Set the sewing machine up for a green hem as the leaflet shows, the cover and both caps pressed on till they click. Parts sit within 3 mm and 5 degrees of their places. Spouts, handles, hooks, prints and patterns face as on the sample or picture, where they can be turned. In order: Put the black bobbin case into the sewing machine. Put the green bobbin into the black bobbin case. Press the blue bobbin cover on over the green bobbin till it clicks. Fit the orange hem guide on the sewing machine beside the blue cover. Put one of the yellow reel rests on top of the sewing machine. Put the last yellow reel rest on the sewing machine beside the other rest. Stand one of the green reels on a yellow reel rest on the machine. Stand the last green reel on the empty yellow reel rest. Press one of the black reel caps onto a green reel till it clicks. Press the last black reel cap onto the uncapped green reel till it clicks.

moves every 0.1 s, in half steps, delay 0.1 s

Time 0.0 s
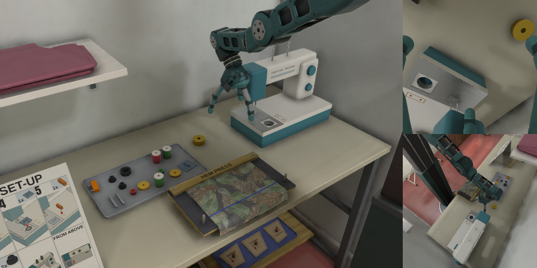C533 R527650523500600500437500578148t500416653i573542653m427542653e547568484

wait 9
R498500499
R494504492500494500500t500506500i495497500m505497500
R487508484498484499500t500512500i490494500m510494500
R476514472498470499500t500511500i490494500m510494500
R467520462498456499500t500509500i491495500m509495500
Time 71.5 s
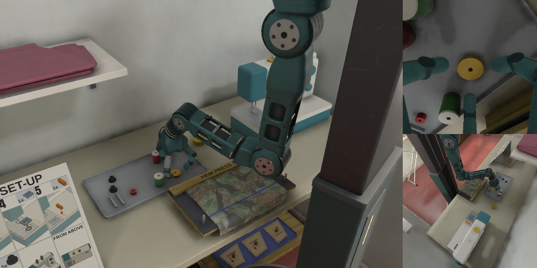C533 R476684480500600500573500431060t500462644i533519644m467519644e545639436

hold
Rt500502498i498499496m503498496
R501508502500502500500t500505493i496498493m505497493
R501516502499504498500i496498493
R503522500499504498500i496498496m504498496
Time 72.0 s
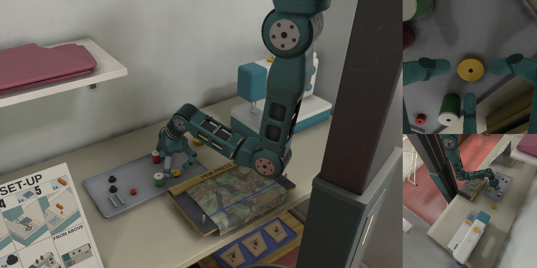C533 R476685480500600500572500430050t500467638i529517638m471516638e545639436

R500524500500504500500i496498498m504498498
R500518500t500501499i496498499
R500510500t500502500i495497500m505497500
Rt500503500
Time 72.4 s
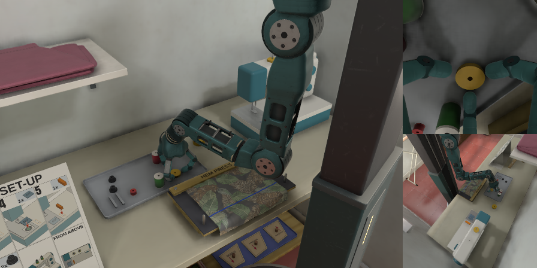C533 R476689480500600500570500429043t500468637i525514636m475514636e545639435

Rt500504500i496498500m504497500
Ri496497500m505497500
Rt500506500i496497500m505497500
Ri500500499m500500499
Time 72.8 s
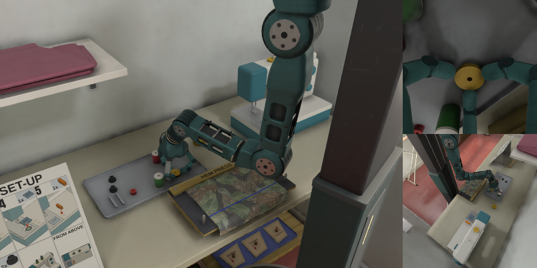C533 R476689480500600500570500429034t500473637i521512637m480512637e546639435

Rt500505499i500500499m500500499
Rt500500499i497499498m503498498
Rt500501498i494497498m506496497
Rt500502498m507496497
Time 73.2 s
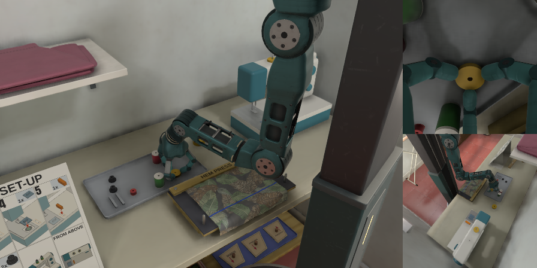C533 R476689480500600500570500429032t500474636i521512636m480511636e545639435

hold
Rt500504498i494497497
Rt500505498i493496497m506497497
Ri493496496m507496496
Rt500506497i492495496m508496496
hold
R500500500
R500488500
R500470500
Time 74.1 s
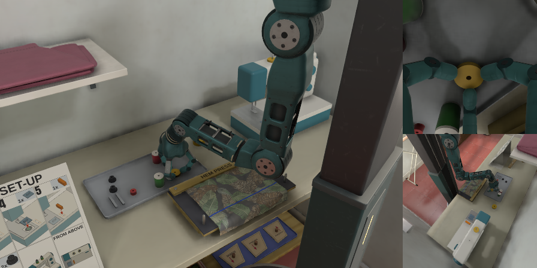C533 R476688480500600500570499429031t500474636i520512637m481511637e545639435

R502442506498506501500
R506418513498514501500
R514400533498520501500
R525394552500526500500i491495495
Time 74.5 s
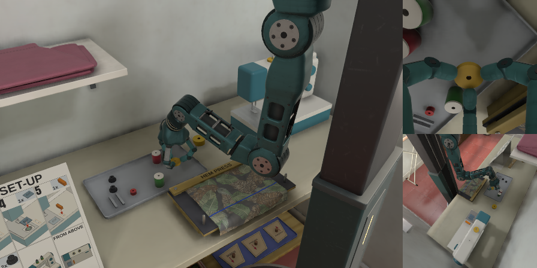C533 R478672483499600499564500423031t500474636i520512637m481511637e542638438

R537400576500530500500
R545410590500532500500
R552422597497534500500
R556430602499534498500
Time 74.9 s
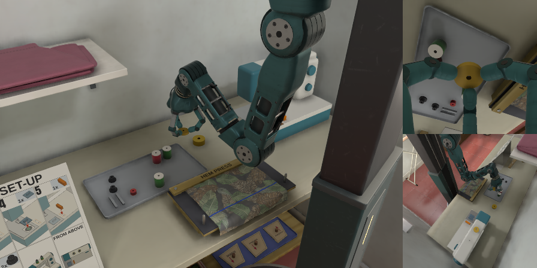C533 R487653500498600499545500411031t500474636i520512637m481511637e533636449

R558434602499534498500
R561436603502536499500
R566438602502536499500
R569438599500536497500
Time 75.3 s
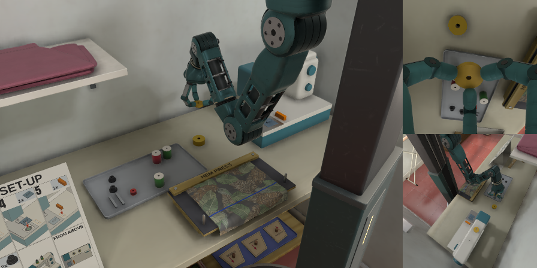C533 R499639522497600499520499402031t500474636i520512637m481511637e528630467

R573438595500536497500
R576440593502536499500
R581442589502534499500
R586440585502534499500
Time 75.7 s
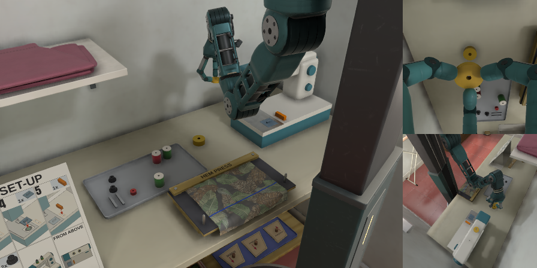C533 R516627542498600499494499400031t500474636i520512637m481511637e530619485

R587440581503534497500
R592440577502534496500i492494494
R597442573500534497500
R600444568502534499500
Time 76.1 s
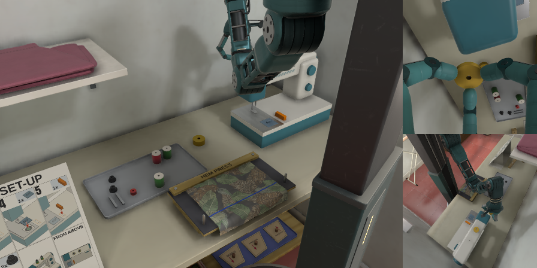C533 R535614558499600499470499405031t500474636i520512637m481511637e537607500

R605450564502532499500i492494494m507495496
R611456562500530500500i492494494m507495496
R615464558500528500500i492494494m507495496
R614472554502526499500i492494495m507495496
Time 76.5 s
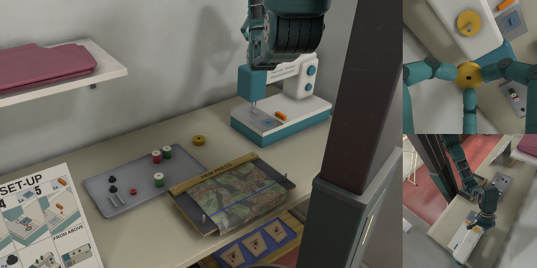C533 R558605572499600499449498414031t500474636i520512637m481511637e549593510

R603484547502522499500i492494495m507495496
R586496538502516499500i492493495m507495496
R557508525502510499500i492493494m507495496
R530516514502506499500i492493494m507495496
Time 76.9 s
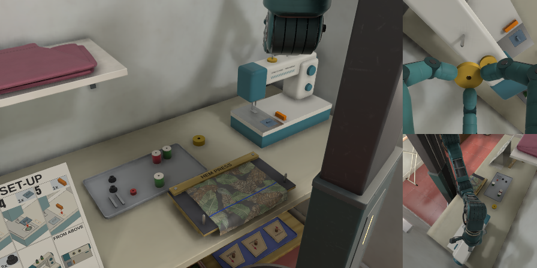C533 R577603580499600499438498421031t500474636i520512637m481511637e559584513

R511514507i492493494m507495496
R501506502i492493494m507495495
Ri492493494m507495495
Ri492493494m507495495
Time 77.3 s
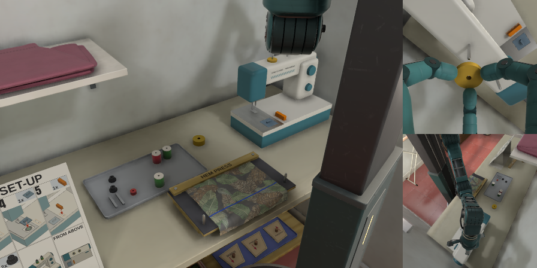C533 R579605581499600499438499422031t500474636i520512637m481511637e560584513

R500500500i492493494m507495496
R507504499i492493494m507495496
R515508496i492493495m507495496
R515512496i492493494m507495495
R512512498500500503500i492493494m507495495
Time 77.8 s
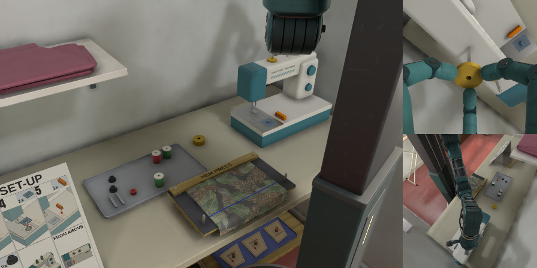C533 R580606580500600499438499422031t500474636i520512637m481511637e561585512

R507512499i492493494m507494495
R503512497i492493494m507494495
R499512498i492493494m507494495
R500514500i492493494m507494495
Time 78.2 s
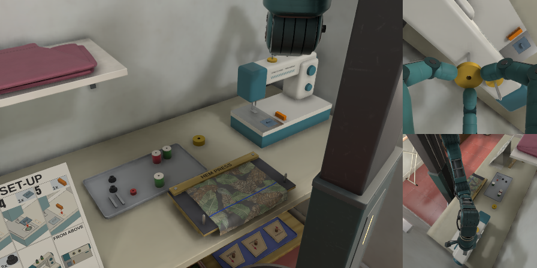C533 R582609580498600499438498422031t500474636i520512637m481511637e562586512

R500520500i492493494m507494496
R500528500i492493494m507494496
R498542501i492493494m507494495
R498552501i492493494m507494495
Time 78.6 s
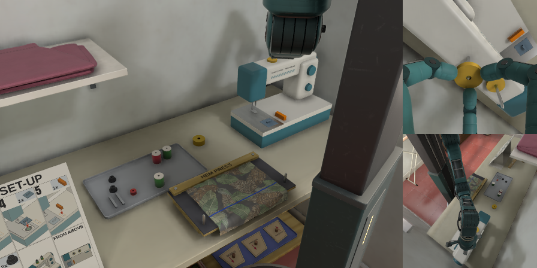C533 R582614580498600499438498422031t500474636i520512637m481511637e562590510

R499548498i492493494m507494495
R499536498i492493494m507494495
R500522500i492493494m507494495
R500512500i492493494m507494495
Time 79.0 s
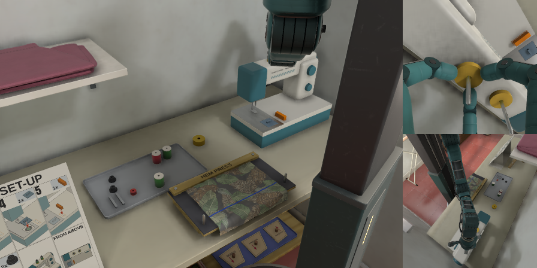C533 R582623580498600499438498422031t500474636i520512637m481511637e561594508

Ri492493494m507494495
Ri492493494m507494495
Ri492493494m507494495
Ri492493494m507494495
Rt500505498i494494496m505496497
R499502498t500502499i498498499m502498499
Rt500499500i501500500m499500500
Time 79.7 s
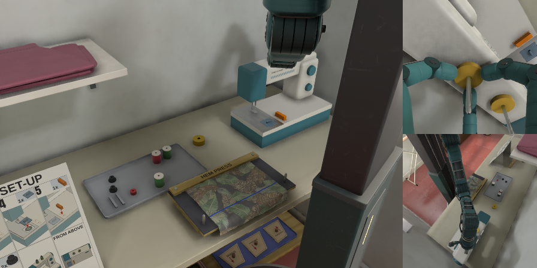C533 R582624580498600499438498422031t500474637i520512637m481511637e561594508

Rt500498500i501501500m499501500
R498502501t500497500i502501500m498501500
Rt500495500i505503500m493504500
R500498500t500492504i509505503m489506503
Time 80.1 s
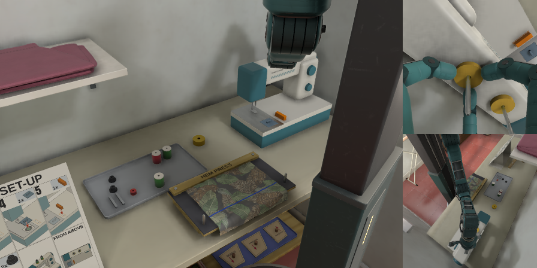C533 R582624580498600499438498422035t500472637i522513637m479512637e561594508

R500484500
R499468498500498500500t500497503
R495442497502494499500m498501501
R485424494502490499500
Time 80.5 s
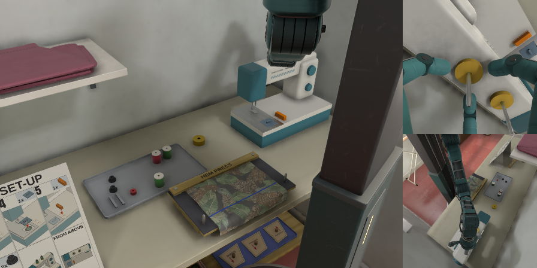C533 R581620580498600499438498421053t500465640i530517640m470517640e561592509

R465416490502486499500
R445424480501484502500
R419454468501482502500
R398488457500480500500
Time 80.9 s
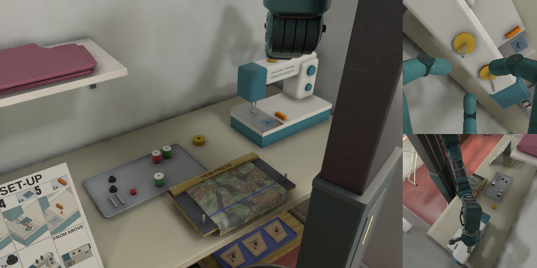C533 R573604577499600501447500415053t500465641i530517640m469518640e557589511

R386520449500478500500
R386534446500476500500
R389544441500474500500
R395548436501472502500
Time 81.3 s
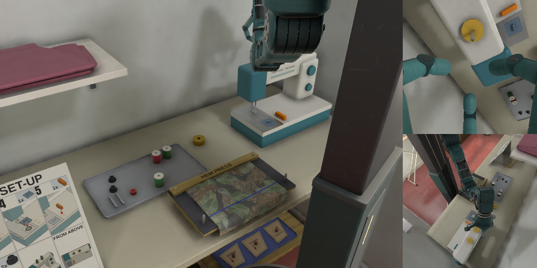C533 R549608566499600502462501408053t500465641i530517640m469518640e544602504

R399552431501472502500
R402552428500472500500
R405554425500472500500
R410556422498470501500
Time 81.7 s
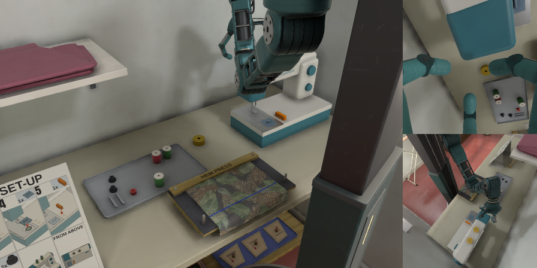C533 R528618552499600503482503402053t500465641i530517640m469518640e533615491

R414558418498470501500
R419560417498468501500
R422560414500468500500
R425560412500468500500
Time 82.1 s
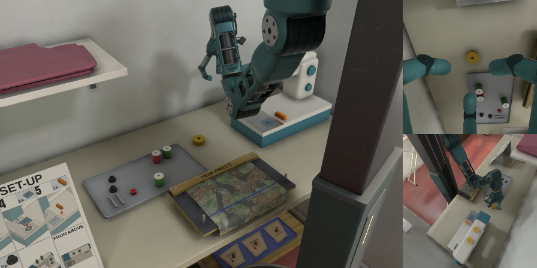C533 R510631534498600503504503400053t500465641i530517640m469518640e529626474

R428560406497466500500
R431560404497464500500
R434556401499464498500
R436554400500466500500
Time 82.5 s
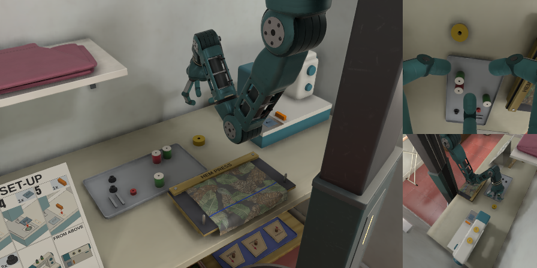C533 R495644514499600502529502404053t500465641i530517640m469518640e529633457

R434552398498466501500
R435552396497464500500
R435550396497466500500
R436550397499468498500
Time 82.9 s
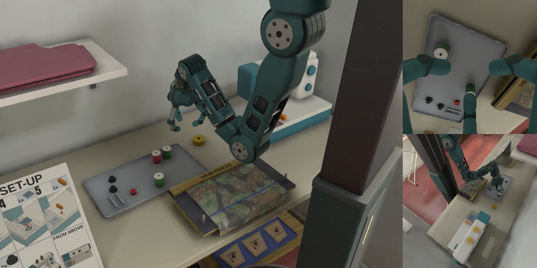C533 R481655492499600501553501415053t500465641i530517640m469518640e534637444

R436554400499468498500
R439558407498470501500
R450562424498476501500
R464564444497482500500
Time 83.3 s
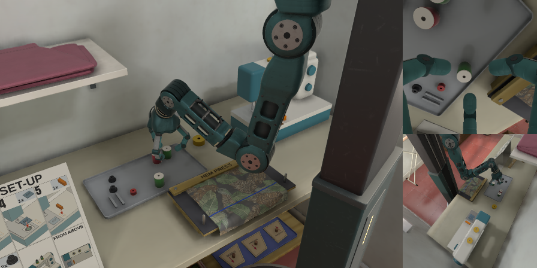C533 R468666472500600501570501429053t500465641i530517640m469518640e536638438

R480552470498490501500
R491538489498494501500
R497520497
hold
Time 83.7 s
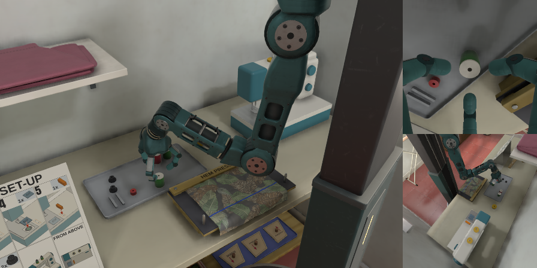C533 R464676466501600500576500435053t500465641i530517640m469518640e538638437

hold
hold
R501512502t500506496i496498497m504497496
R501524502
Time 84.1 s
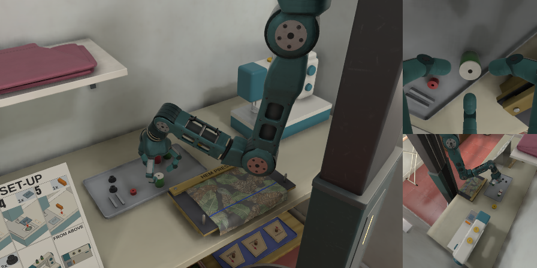C533 R464678466500600500576500434051t500467640i529517639m470517640e538638437

R501532502500502503500t500504497i496498497m504498497
R500532503i497498499m503498499
R501526502i495497500m505497500
R500514500
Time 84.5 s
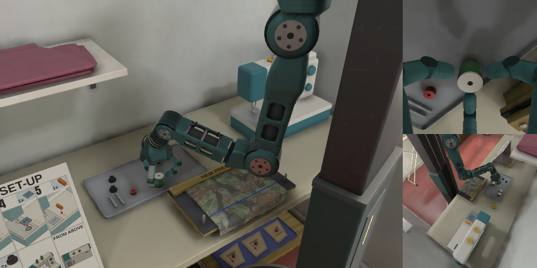C533 R464684466499600500575500434041t500471637i524514637m475514637e540638436

R500506500t500501500i495497500m505497500
Rt500506500i495497500m505497500
Ri495497500m505497500
Ri498499500m502499500
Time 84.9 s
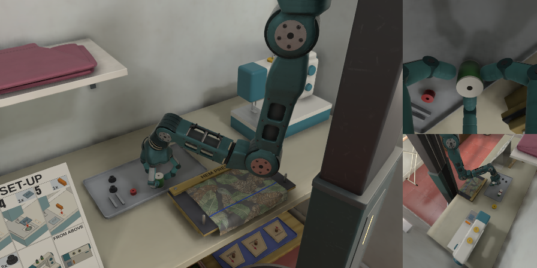C533 R464685466499600500575501434030t500475637i519511637m480511637e540638436

Rt500504500i500500499m500500499
Rt500504500
Rt500501498i494497497m505497497
Rt500503497i490494495m510494495
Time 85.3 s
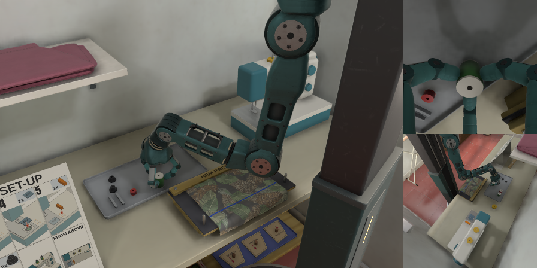C533 R464685466499600500575501434029t500478637i519511637m480511637e540638436

R500498500t500506495i487493492m513493492
R500486500i489494493m512494493
R501470502i489494493
R506446508500504500500
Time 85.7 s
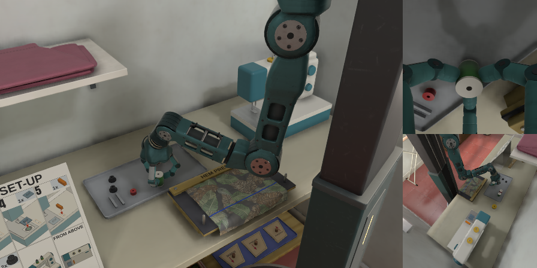C533 R464682466499600500575501434026t500478635i518510636m482511636e540638436

R512426518500512500500
R524414542500518500500
R538410565499522498500
R550418583499526498500
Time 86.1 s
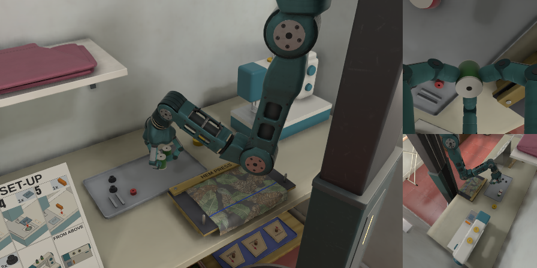C533 R469665474499600500567501426026t500478635i518510636m482511636e536638439

R556428594500530497500
R560438598502532499500
R561440600502532499500
R561442600502534499500
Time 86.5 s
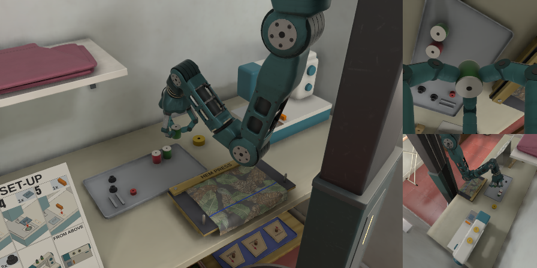C533 R482651494499600500549501413026t500478635i518510636m482511636e531636448

R560442601503534497500
R561444603503536497500
R561444603502536499500
R560444601502536499500
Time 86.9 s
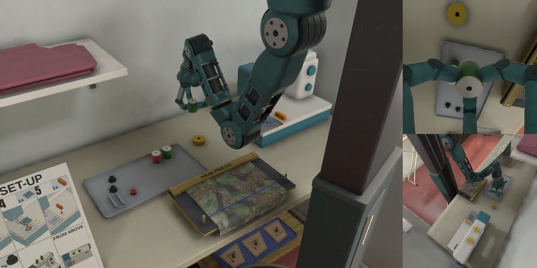C533 R495638516499600501524501403026t500478635i518510636m482511636e526630463

R561444600504536499500
R565444597504536499500
R569444596503536500500
R572444594503536500500
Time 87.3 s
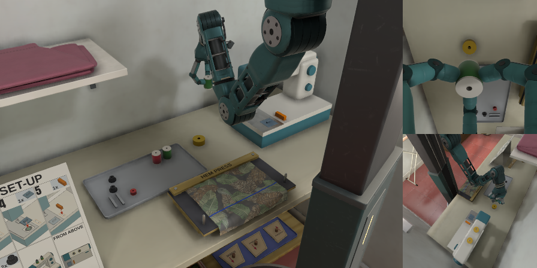C533 R508627537500600503498503400026t500478635i518510636m482511636e526621481

R577446590501536502500
R583446585500536500500
R589446577500534500500
R599448566500532500500
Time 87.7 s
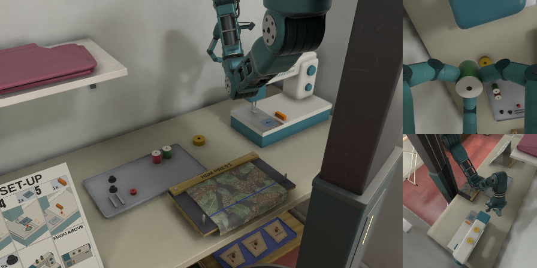C533 R526615555500600502472502404026t500478635i518510636m482511636e532609496

R605450558500530500500
R609452547500528500500
R608454540500526500500
R599460532500522500500
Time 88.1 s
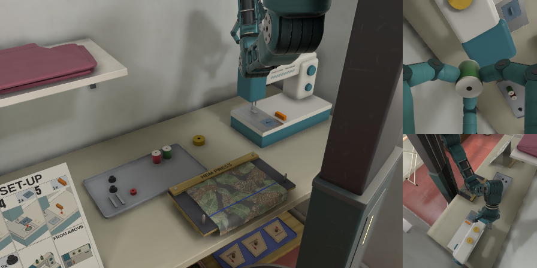C533 R549605566499600501453501412026t500478635i518510636m482511636e543598507

R584470524500518500500
R558482514500512500500
R538490508500506500500
R517496504
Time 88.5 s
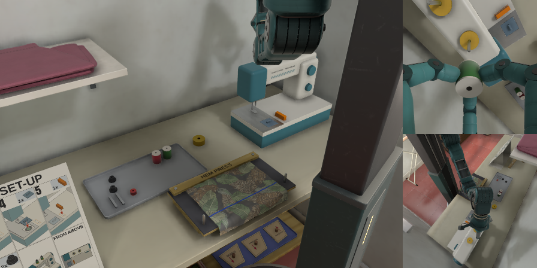C533 R562601569499600501445500417026t500478635i518510636m482511636e551592510

hold
hold
hold
hold
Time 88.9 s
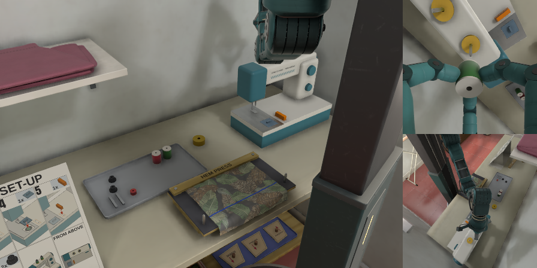C533 R563600570499600501445500417026t500478635i518510636m482511636e552592510

R506504498
R512508495
R513514497497500500500
R509518498
R504516499t500505498i488494493m511495494
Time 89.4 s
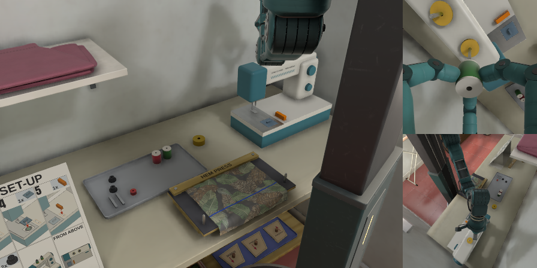C533 R565603569499600500445499417026t500478635i518510636m482511636e553593509

R502514499i488494493m511495494
R502512499t500505497i488495493m511495493
R500514497i488495493m511495494
R500518500i488495493m511495494
